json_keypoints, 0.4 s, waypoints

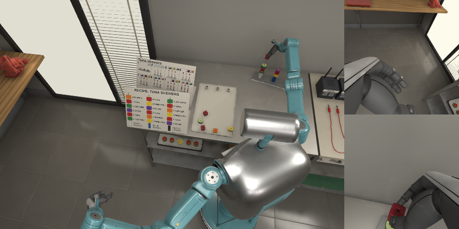R 629 -583 237, 23 40 -89, 60 -78 -20, 12, tips 14 29 124, 15 66 125, 7 45 63. L 218 684 340, 37 -64 -67, -52 -74 42, 36, tips 15 -21 125, 21 -72 126, 4 -72 125. Base. Camera -176 470 1433, 49 -19 -85, -45 -89 -6
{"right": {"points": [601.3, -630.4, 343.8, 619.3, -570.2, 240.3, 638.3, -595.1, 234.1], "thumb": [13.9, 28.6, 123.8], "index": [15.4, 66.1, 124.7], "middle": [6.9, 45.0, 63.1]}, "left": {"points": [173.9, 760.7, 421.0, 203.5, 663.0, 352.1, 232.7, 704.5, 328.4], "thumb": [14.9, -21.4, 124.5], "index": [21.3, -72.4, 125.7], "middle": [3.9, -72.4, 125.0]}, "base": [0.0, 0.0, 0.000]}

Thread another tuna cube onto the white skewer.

{"right": {"points": [600.8, -630.3, 284.8, 622.4, -574.8, 180.2, 634.3, -590.4, 176.3], "thumb": [15.2, 38.9, 121.0], "index": [16.4, 55.9, 122.2], "middle": [6.9, 45.0, 63.0]}, "left": {"points": [173.7, 760.8, 420.6, 203.3, 663.0, 351.7, 232.5, 704.5, 328.1], "thumb": [14.9, -21.5, 124.5], "index": [21.2, -72.6, 125.7], "middle": [4.6, -72.9, 125.4]}}
